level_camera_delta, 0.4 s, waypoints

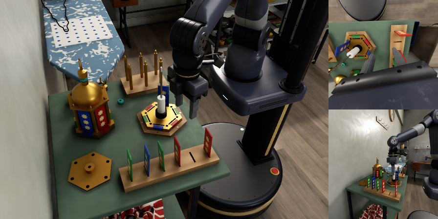R 64 521 563, 3 100 3, 58 0 -82, 52. Base. Camera 683, 0 68 73, 100 0 0

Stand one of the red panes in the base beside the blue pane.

R472511426502531496500 B500500500
